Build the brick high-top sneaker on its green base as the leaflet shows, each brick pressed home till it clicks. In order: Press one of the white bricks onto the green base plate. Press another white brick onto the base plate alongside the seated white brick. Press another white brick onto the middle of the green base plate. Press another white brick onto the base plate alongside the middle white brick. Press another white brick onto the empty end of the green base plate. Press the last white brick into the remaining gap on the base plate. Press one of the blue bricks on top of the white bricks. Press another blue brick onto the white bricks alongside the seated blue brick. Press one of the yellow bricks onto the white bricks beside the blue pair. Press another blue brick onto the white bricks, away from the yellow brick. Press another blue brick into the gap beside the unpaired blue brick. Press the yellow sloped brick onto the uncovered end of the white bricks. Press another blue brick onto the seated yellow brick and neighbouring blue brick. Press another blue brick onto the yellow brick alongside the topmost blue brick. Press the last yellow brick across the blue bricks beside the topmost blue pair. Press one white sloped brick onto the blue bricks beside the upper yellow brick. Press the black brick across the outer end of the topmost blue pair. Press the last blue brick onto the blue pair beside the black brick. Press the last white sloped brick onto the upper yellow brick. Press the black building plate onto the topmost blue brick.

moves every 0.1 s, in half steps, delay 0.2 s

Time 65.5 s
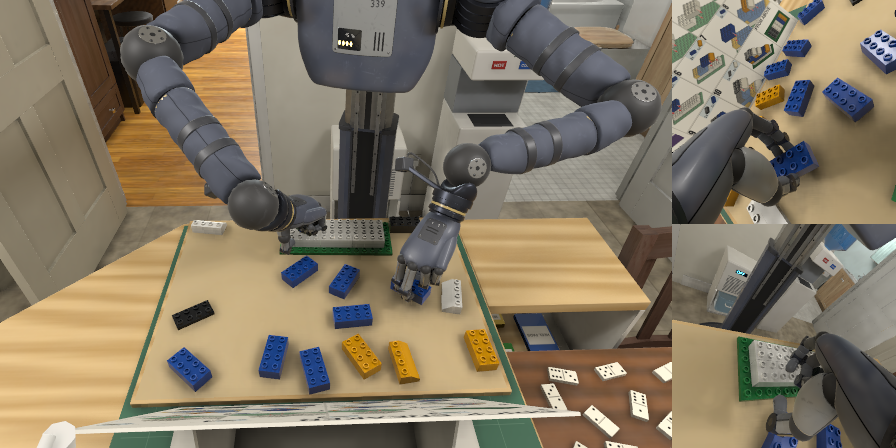C540 R484641407507599514546485587018t517523607i517570608m506544574r490541566l479539559e426563431 L534641381500600499558501582025t514475624i523435625m505434625r490458556l478459551e625580425

R476496454501440502500e584502476 L442478588495456503500
R474498450501436502500 L438484590493454504500
R474498450501436502500 L439488587493456504500
R475496452501436502500e573520492 L445494581494460501500e382570488
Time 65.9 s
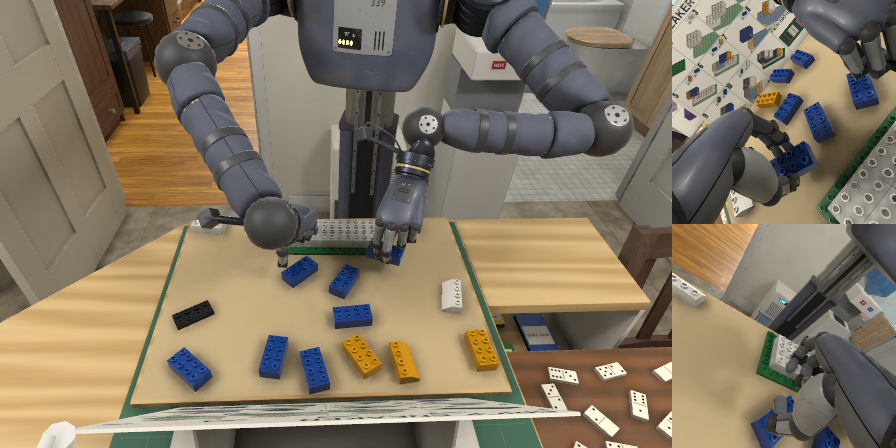C540 R479640398501599516508484598018t517523607i517570608m506544574r490541566l479539559e441564425 L523635398497600495532506595025t514474624i523435625m505434625r490458556l478459551e616588422

R473496453498436501500e560526498 L453500569496466500500e392556496
R472498451498436501500e554516500 L468510548497478499500e426540506
R472498451499434503500e548506501 L483516525499488498500e460524508
R475496452499434503500e529506501 L495512510
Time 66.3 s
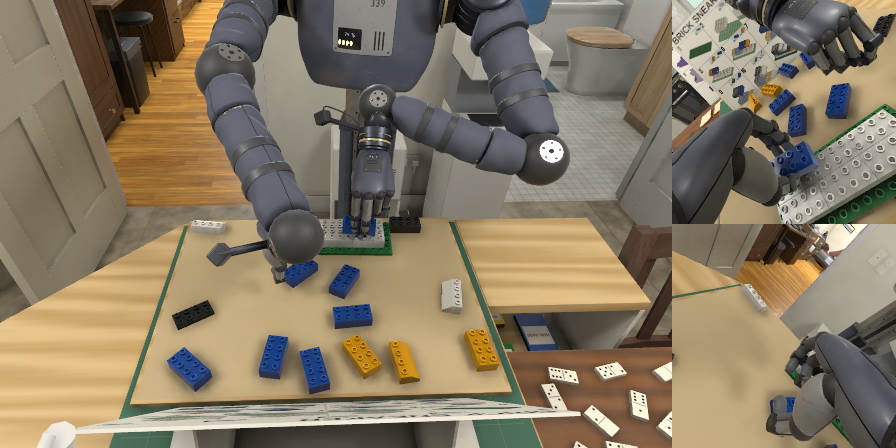C540 R473639388495599515463484591018t517523607i517570608m506544574r490541566l479539559e456567423 L512633413496599490505510599025t514474624i523435625m505434625r490458556l478459551e594602420

R475496452499436503500e511506498 L499504503
R472498451499436503500e494506499
R472498451499434503500e477506500
R472498451498434501500e464506499
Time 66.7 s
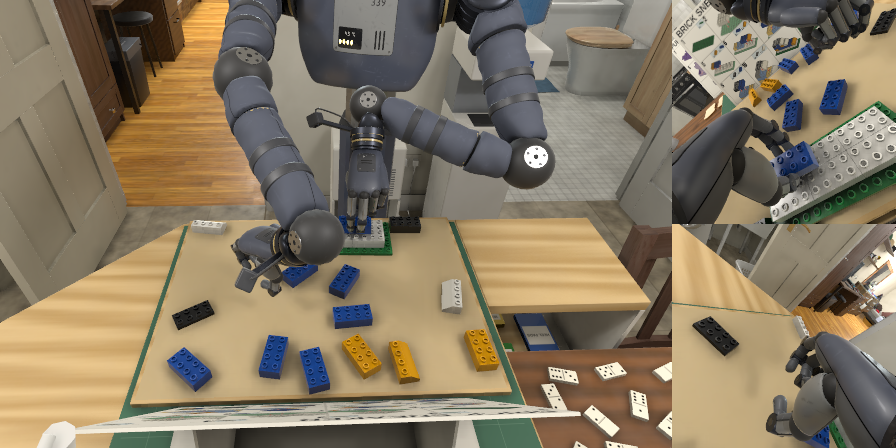C540 R467638378487598512426483564018t517523607i517570608m506544574r490541566l479539559e463569424 L511636415497599490502510599025t514474624i523435625m505434625r490458556l478459551e588605422

R472498451498436501500e454506502
R472496451498436501500e448498504
R472498451498436501500
R472498451498434501500
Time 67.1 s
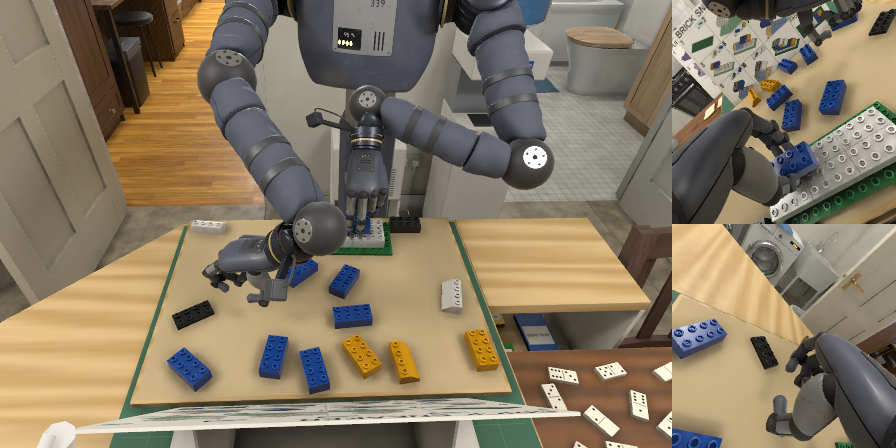C540 R461638367482598505405482523018t517523607i517570608m506544574r490541566l479539559e457570424 L511635415497599490502510599025t514474624i523435625m505434625r490458556l478459551e588606422

R472498451498434501500
R473498453498436501500
R472498454497438499500
R472500454497436499500
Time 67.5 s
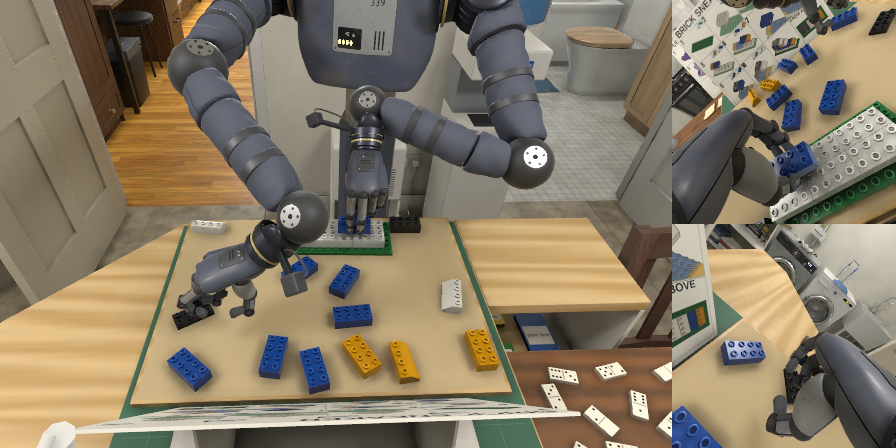C540 R455637356481598496405481477018t517523607i517570608m506544574r490541566l479539559e446566425 L511636415497599490502510599025t514474624i523435625m505434625r490458556l478459551e588606422

R472502454498438501500
R475504459500446500500
R480506468499456498500
R486510478499468498500
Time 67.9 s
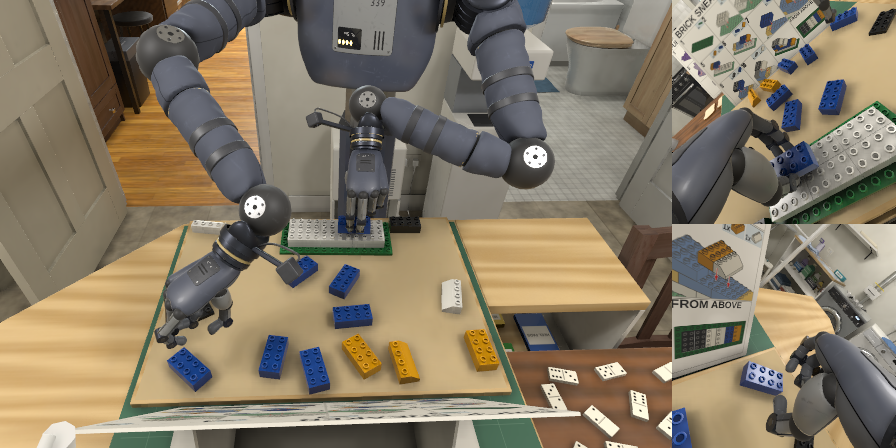C540 R449637346484598488425480437018t517523607i517570608m506544574r490541566l479539559e434562427 L511636415497599490502510599025t514474624i523435625m505434625r490458556l478459551e588606422

R493514488497482499500
hold
hold
hold
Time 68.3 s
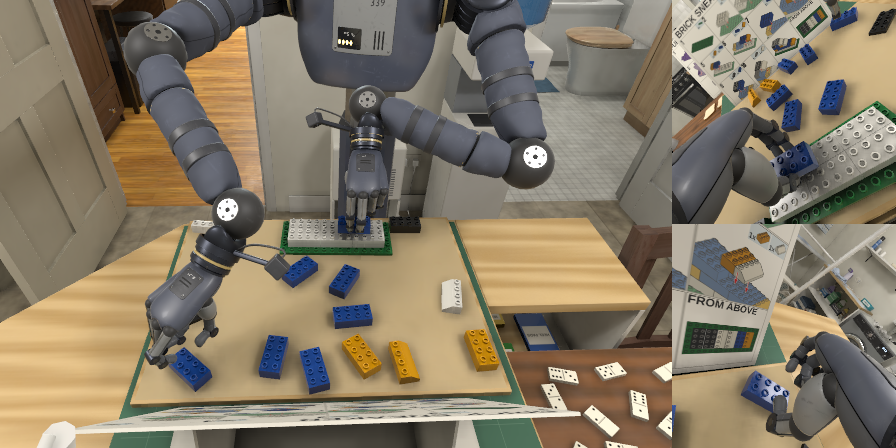C540 R447640342487598485438480424018t517523607i517570608m506544574r490541566l479539559e428562430 L511636415497599490502510599025t514474624i523435625m505434625r490458556l478459551e588606422

R500498500500500500500
R500500500
R497508499 L499506498499494503500
R497518499 L500514496500490504500
R499526498502500499500 L495514491500492504500
R499528498 L492508486501496502500
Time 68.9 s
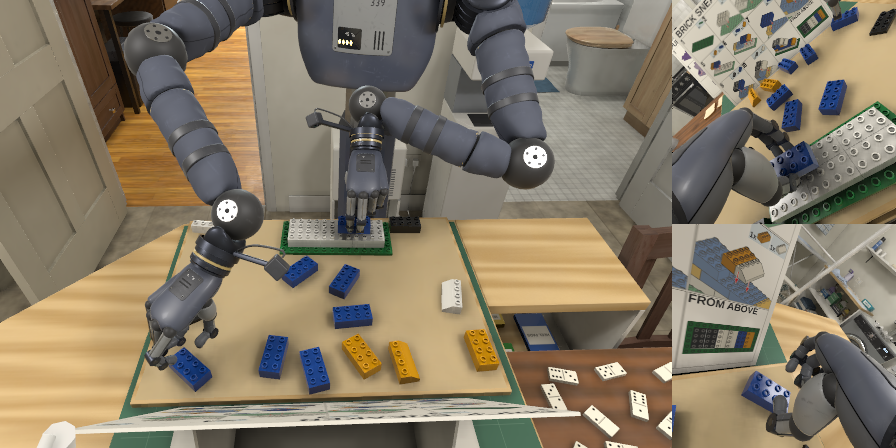C540 R447640342487598484438480424018t517523607i517570608m506544574r490541566l479539559e428562430 L511636415497599489500511599025t514474624i523435625m505434625r490458556l478459551e588606422

R500526500 L493506488510498496500
R500520500 L497508492519500493500
L501516497516500495500
R499506498 L503524501508500497500
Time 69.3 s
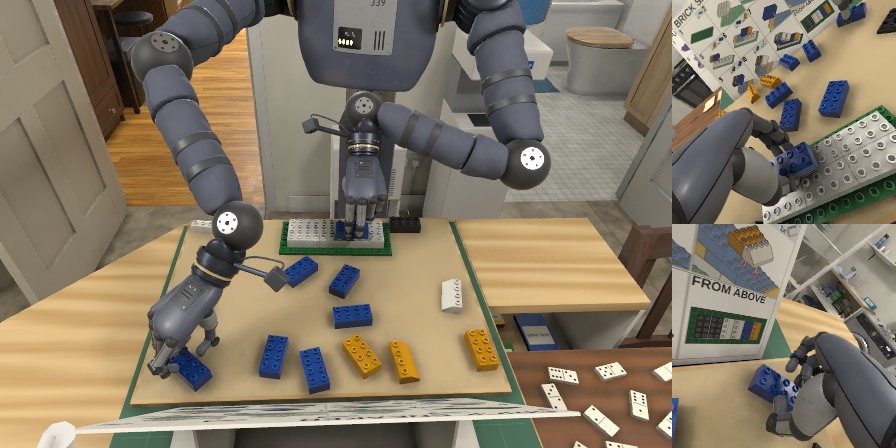C540 R446646342488598485438481424018t517523607i517570608m506544574r490541566l479539559e430566429 L510638414496600492496507600025t513475624i523435625m505434625r490458556l478459551e587607423

L502530503t505462484m501516493r500499500
L502534503t506461484i498520493m500517493
L502532503
hold
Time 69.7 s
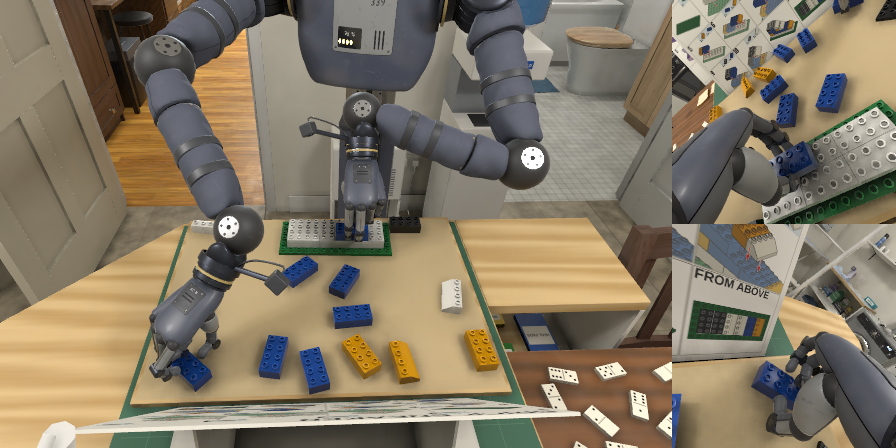C540 R447647342488598485438480424018t517523607i517570608m506544574r490541566l479539559e431567429 L510639413498600499496501600025t513474624i523435625m506434624r490457556l478459551e587607423

L501522502e502500499
L501508502
L501506502
L501506502
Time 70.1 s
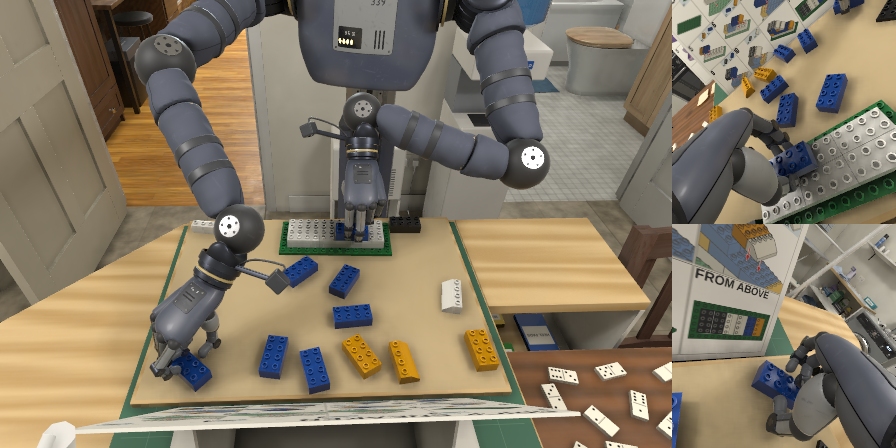C540 R447647342488598485438480424018t517523607i517570608m506544574r490541566l479539559e431567429 L510639413498600499496501600025t513474624i523435625m505434624r490457556l478459551e587607423

hold
hold
Rt500502500i500497500 L501504502t505467487i498517494m500515494
Rt501505500i501495500 L501502502t502485496i499507498m500507498
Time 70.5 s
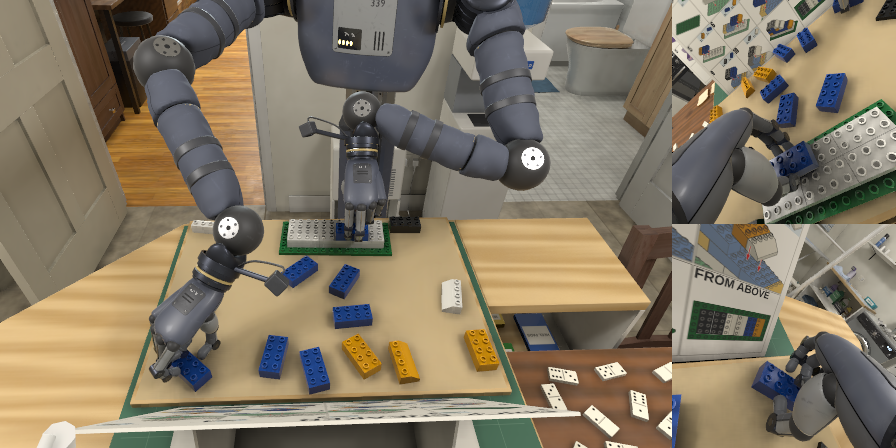C540 R447647342488598485438480424018t517523607i517570608m506544574r490541566l479539559e431567429 L510639413498600499496501600025t513474624i523435625m505434625r490457556l478459551e587607422

R500500500i501495500 L501500502t500501500i500499500m500499500
Ri501495500 Lt500502500i500498500m500498500
Rt500502500i500495500 L501498502t500503500i500497500m500497500
Rt499499499i500498499 L501494502t500503500i500497500m500497500
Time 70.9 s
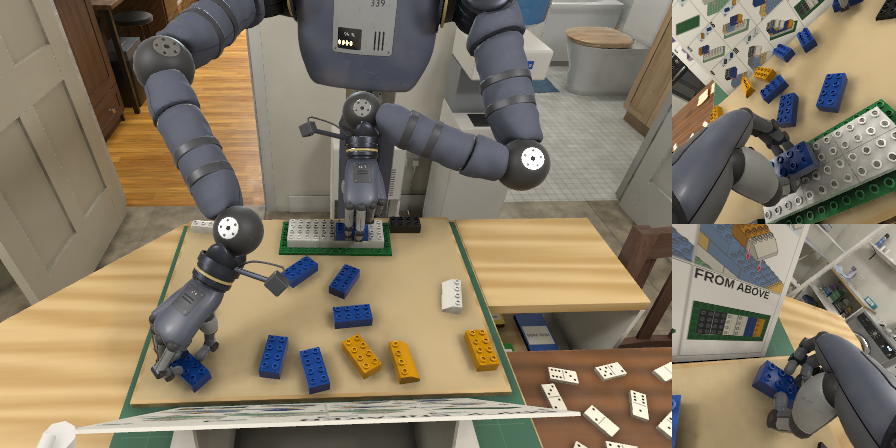C540 R446647342488598485438481424012t518527607i518566608m506544574r490541566l479539559e431567429 L510639413499600500496500600029t514476624i524433626m506432625r490457556l478459551e587607422

Rt500502498i501496497m500500497r500500498l500500498 L502482499t500509500i500490500m500490500r500502503l500500502
R502500503t500503498r500500497l501500497 L508468490t501515500i500483500m500482500r500503504l500501503
R508496514500498500500t501505498i501495498m500500497 L527464467t501517500i500482500m500482500r500502507l501502506
R520492528498494501500m500500497r500500497l501501497 L549470439500498500500t501511500m500489500l500501503
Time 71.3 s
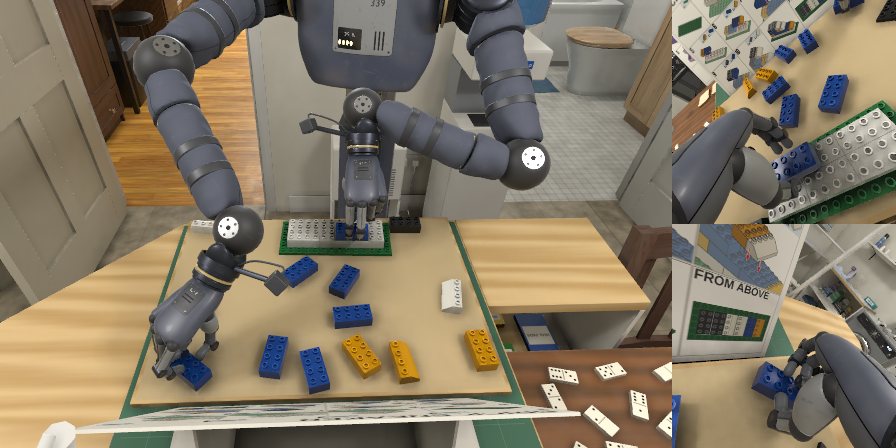C540 R447647342488598485438481424012t517527606i518564607m506544573r490541564l479539558e431567429 L510636413499600500496500600043t514482624i524425626m506424625r490458558l478459552e587606422

R537484548498490501500m500500497r500500497 L569480417500496500500r500500504l500500502e580456493
R550478570498486501500m500500497l500500498 L580490406l500500502e590450501
R563474586499480503500t500504498m500500497r500500497l500500498 L583498399500496500500r500500502e589454511
R570472598501478502500t500505498i501492497m500500497l500500498 L583502399r500500502e579458517
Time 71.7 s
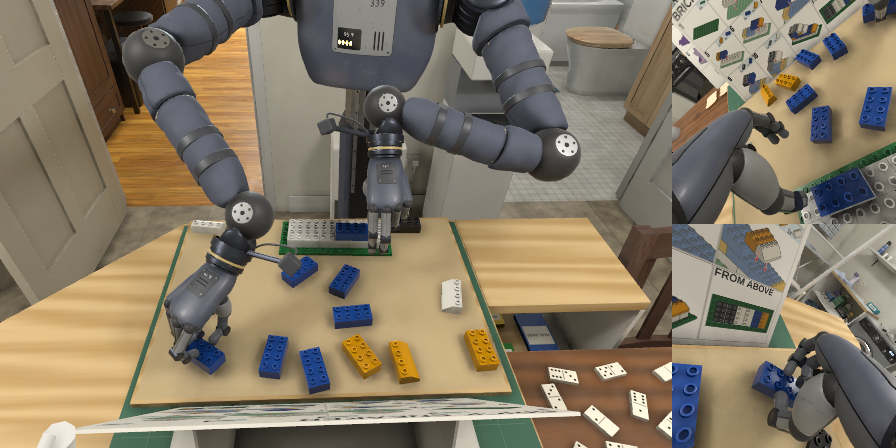C540 R452645349488598483443479421011t517528606i518565608m506544569r490541561l479540555e427564431 L522631399499600500495500600071t515496624i524410626m506410625r490460564l478460556e597600420

R572472601501478502500t500507497i501491496m500500497r500501497l500501498 L582506400497496499500l500500502e568462519
R572472601498478501500t501508497i501490496m500500497l500501498 L581508398497496499500
R573474603498478501500t502509496i502489495 L581512398500496500500l501500501
R573474603501478502500t502510495m500501498r499501499l500501499 L582514400500496500500
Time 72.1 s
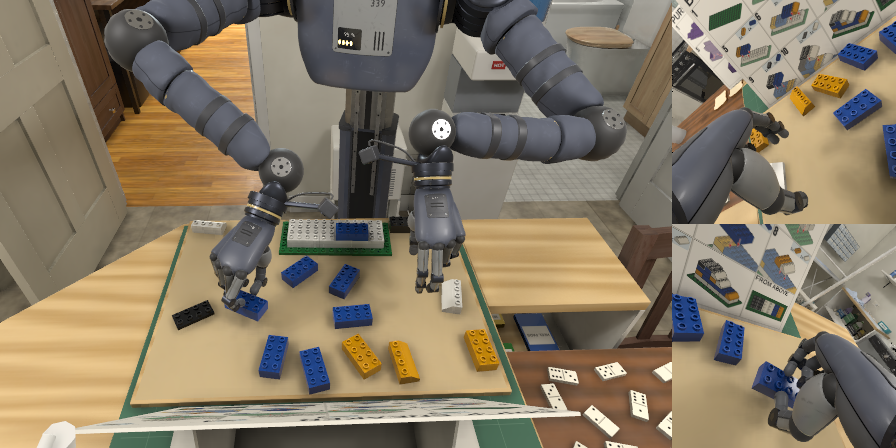C540 R467639370489597480456478413011t517528607i518564608m506544565r490541558l479540552e421558433 L539631378500600500492500600071t515496624i524410626m506410625r490460566l478460559e614591423

R575476602501478502500i502489495 L573516410
R575476602499478503500r500501499 L561518424498498501500
R576478604498476501500r500501499 L541522449498498501500
R578482602498476501500 L524522471
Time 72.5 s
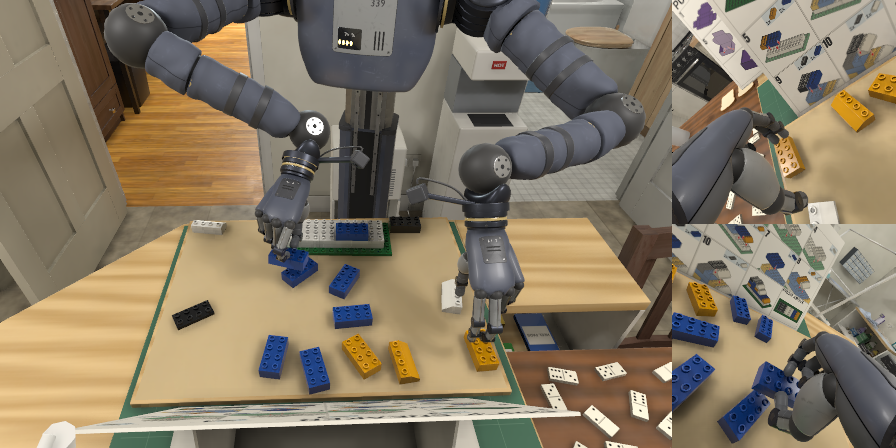C540 R483633391492597478471476407011t517528607i518564608m506545563r490542556l478541551e421556432 L555634357500600501490499600071t515496624i524410626m506410625r490460566l479460559e622586425

R577486601498476501500 L510516489
R576492599499478503500
R568510587499480503500
R558528567500482500500
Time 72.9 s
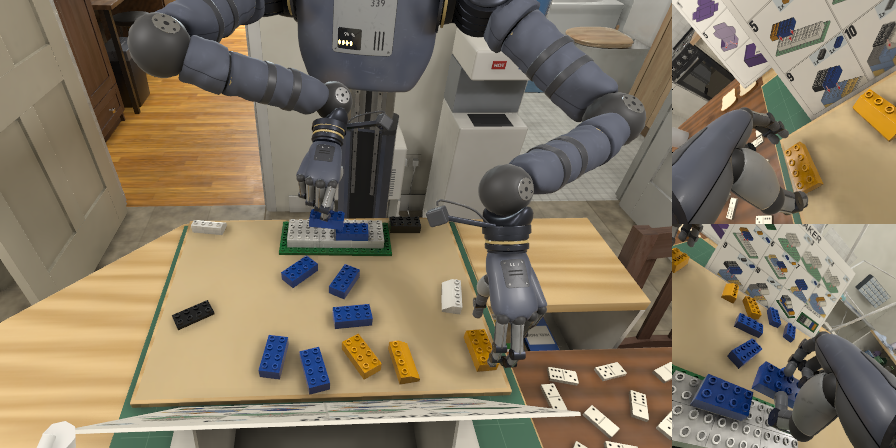C540 R499629413495597475488474404011t517528607i518564608m506545563r490543556l478541551e432558428 L560638351499600500489500599071t515496624i524410626m506410625r490460566l479460559e622586426

R537538533500488500500t502509496i502490496
R513540506t501505497i501493497
R502526496t501504498i501495498e499518503
hold
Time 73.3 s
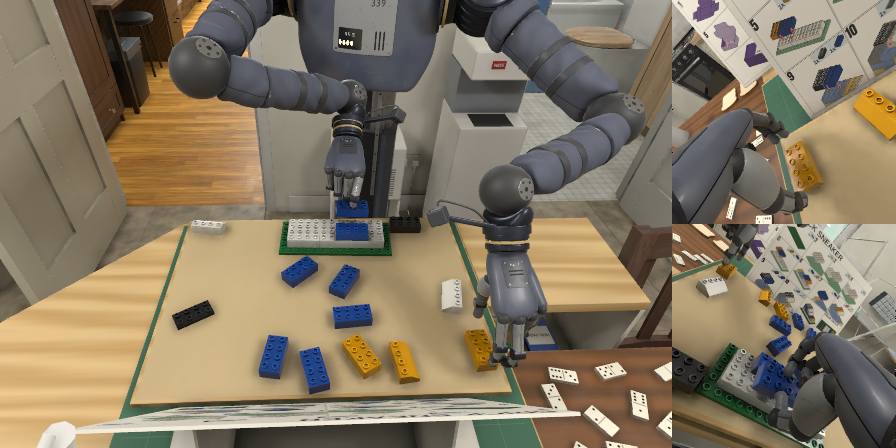C540 R510635424497596474498474404011t517528607i518564608m506545563r490543556l478541551e446565424 L560638351499600500489500599071t515496624i524410626m506410625r490460566l479460559e622586426

hold
hold
hold
hold
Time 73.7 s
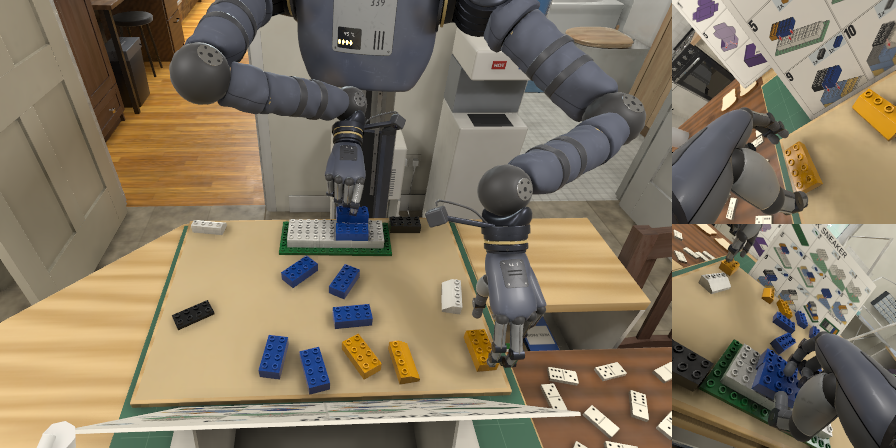C540 R510637424497597474499474403011t517528607i518564608m506545563r490543556l478541551e446568425 L560638351499600500489500599071t515496624i524410626m506410625r490460566l479460559e622586426

hold
L498498501
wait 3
R500510496501504497500 L501510497
R497518492502510496500 L500520496499500498500
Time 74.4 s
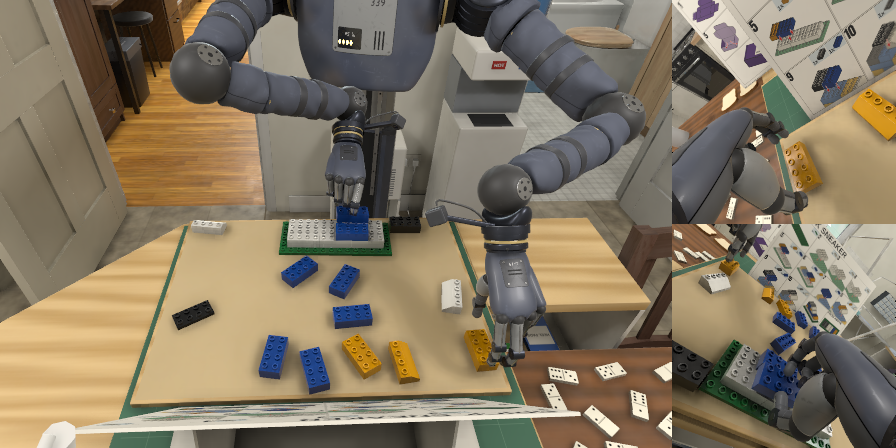C540 R510637424497596474498474403011t517528607i518564608m506545563r490543556l478541551e446568425 L560638351499600500489500599071t515496624i524410626m506410625r490460566l479460559e622586426

R494516490 L499530498
R493508488502502499500 L500530500
R495508491511500498500t501504498i501494497 L500524500e497504499
R500510496518500496500t501505498i501492497 L500518500e498500497
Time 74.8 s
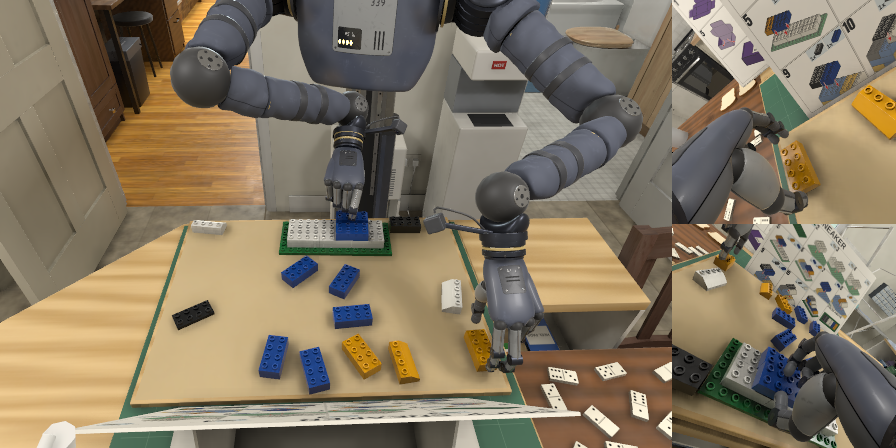C540 R510640422498597475494475403011t517528607i518564608m506545563r490543556l478541551e446569425 L560642351500600499489501599071t515496624i524410626m506410625r490460566l479460559e621587426

R502510499516500495500t501506497i501491496
R500510500t502507497i502490496
Rt502509497i502489496
Rt502510496i502488495
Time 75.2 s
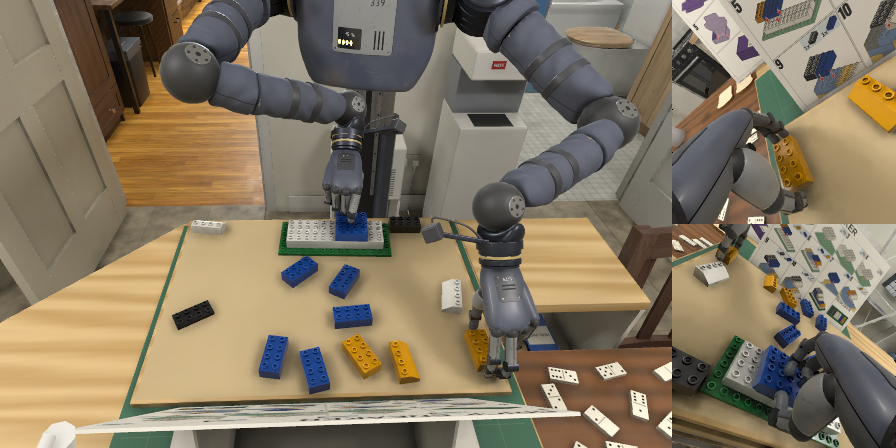C540 R509640422500599484493484402011t517528606i517565608m506545563r490543556l478541551e442568426 L560645351500600499489501599071t515496624i524410626m506410625r490460566l479460559e621588426

Rt501507497i501491497 Lt500495500i500503500m501504500
R500506500t501502499i501497499 Li500504500m501505500
R501502502t500499500i500501500 Lt500495500i500504500m500505500
R499498503t500497500i500502500 L499500498t500495500i500504500m500505500
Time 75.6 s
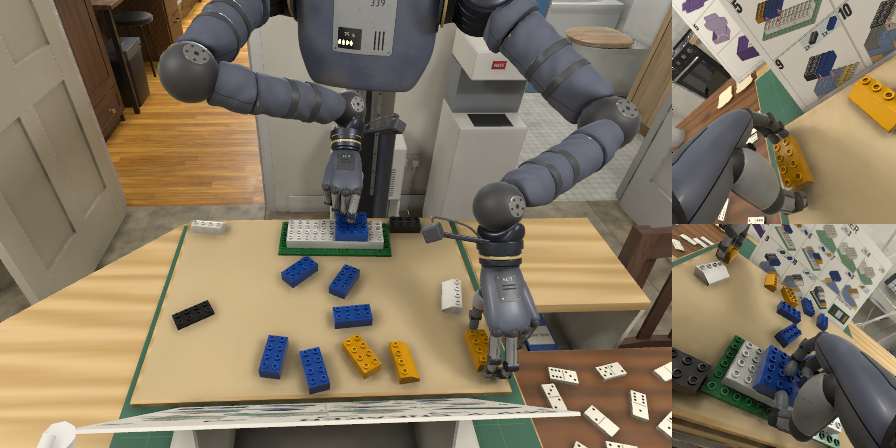C540 R509640422501599484493484402011t517528606i518565607m506545563r490543556l478541551e441568426 L560645351500600499489501599070t515495624i524411626m506411625r490460566l479460559e621588426

R500494504t500496500i500504500 Lt501500500i500504500m500505500
R499488506t500496500i500504500 Li500504500m500499500
R498484508m500500501r500500501l500500501 Lt500492500i500502500m500503500
R490490518501492502500m500499505r500500503l500500503 Lt501474497i499509499m500510498r500500497l500500498
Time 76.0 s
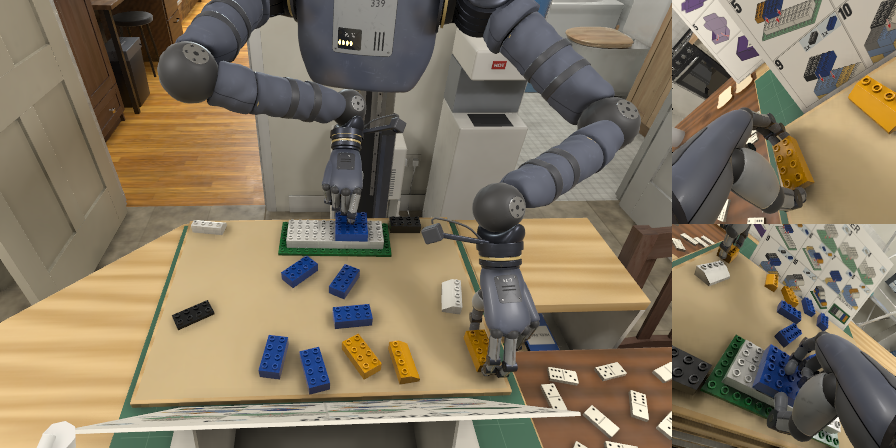C540 R509640422500599485493485401015t517526606i518567607m506545563r490543556l478541551e441568426 L560645351500600499489501599061t515492624i524416626m506416625r490460566l479460559e621588426

R484502527501486502500i499501500m500498507r500499503l500499503 Lt502461492i499516498m499518496
R487522520501490502500m500499507r500498507l501498505 Lt503459490i498520497m499520495r500500497l500500497
R495536508m500500506l500499503 Lt503459489i498522497m499522494r500500497
R501540502500498500500r500500504l500500503 Ll501499498
